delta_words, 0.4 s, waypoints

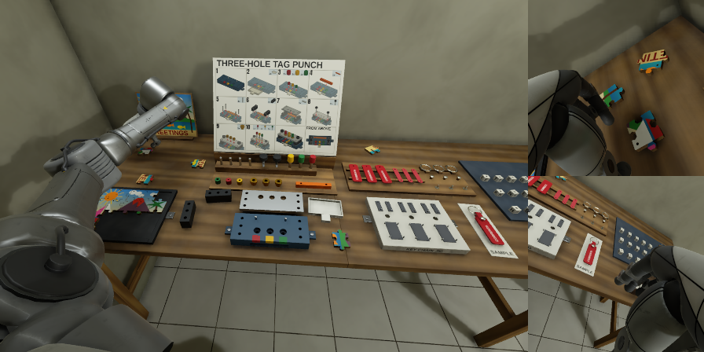R 576 335 93, 0 100 0, 34 0 94, 104, tips 9 -10 133, 25 112 135, 7 113 135, -11 113 131. L -441 500 718, 0 100 -1, 100 0 10, 30, tips 14 -18 123, 16 -83 123, 7 -47 80, -11 -43 71. Base. Head 28 42. Camera 1384, 0 67 74, 100 0 0

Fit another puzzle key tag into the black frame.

R right 0 tipaway 0 L left 22 down 35 away 12 cw 1t500500500i499499500m500500500r500500500 B500500500
